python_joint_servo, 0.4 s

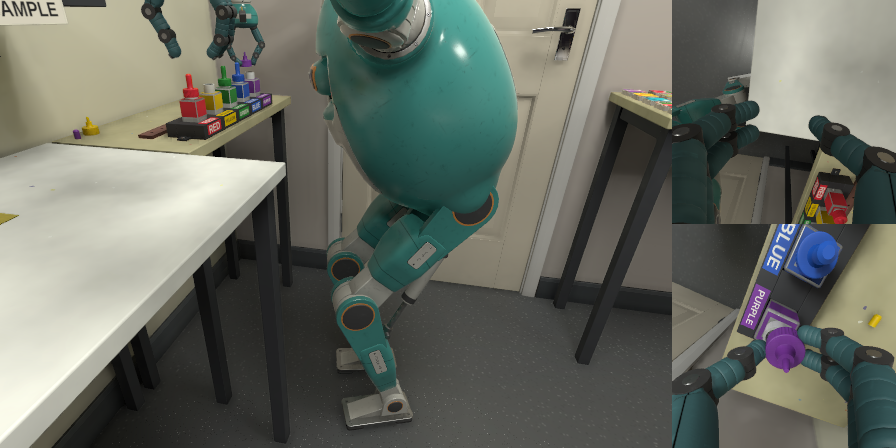R joints 124 121 -86 125 -72 92 -159, 357 -416 935, 0 0 -100, 98 19 0, 24, tips 0 -22 145, 12 19 146, -12 20 146. L joints 131 95 -68 129 -57 101 58, 355 249 1015, 0 0 -100, 98 -17 0, 42, tips 0 30 146, 12 -29 147, -12 -29 146. Torso joints 364. Base. Camera 217 886 1056, -9 -88 -46, -100 10 1
right.servo_j([2.171, 2.108, -1.500, 2.190, -1.256, 1.610, -2.778])
right.gripper.move(0.024)
right.move_thumb(0.000, -0.022, 0.145)
right.move_index(0.012, 0.019, 0.146)
right.move_middle(-0.012, 0.020, 0.146)
left.servo_j([2.286, 1.661, -1.190, 2.252, -0.996, 1.756, 1.004])
left.gripper.move(0.042)
left.move_thumb(0.000, 0.030, 0.146)
left.move_index(0.012, -0.029, 0.147)
left.move_middle(-0.012, -0.029, 0.146)
torso.move(0.364)
base.move(0.000, 0.000, 0.000)

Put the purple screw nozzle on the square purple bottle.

right.servo_j([2.158, 2.146, -1.499, 2.213, -1.264, 1.609, -2.915])
right.gripper.move(0.010)
right.move_thumb(0.000, -0.008, 0.140)
right.move_index(0.012, 0.008, 0.143)
right.move_middle(-0.012, 0.010, 0.142)
left.gripper.move(0.043)
left.move_index(0.012, -0.030, 0.147)
